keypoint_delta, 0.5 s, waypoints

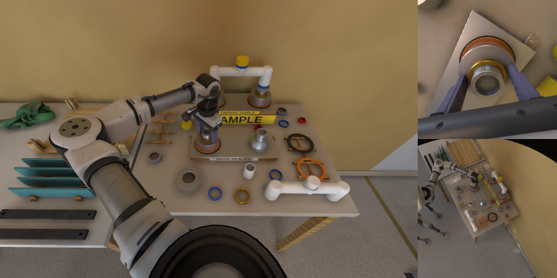R -6 535 496, -1 100 0, -68 0 73, 66. Base. Camera 1420, 0 75 66, 100 0 0

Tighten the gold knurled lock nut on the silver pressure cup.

R499500499519500593484500410 B500500500
